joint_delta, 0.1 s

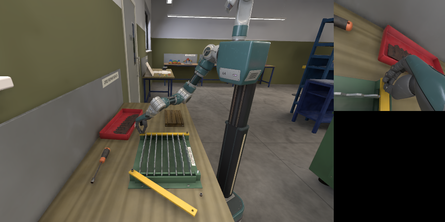R joints 17 24 -29 94 -8 -89 76, 537 -229 59, 0 -1 -100, 64 -77 1, 0, tips 14 39 124, 23 52 125, 6 55 125, -10 42 56, -22 42 51. Torso joints 879. Base. Camera 841 584 553, -48 -79 -38, -86 51 2

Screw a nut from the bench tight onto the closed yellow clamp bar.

R544412535411418373641500t503514495i499495498m500494497r500500500l501499500 B500500500
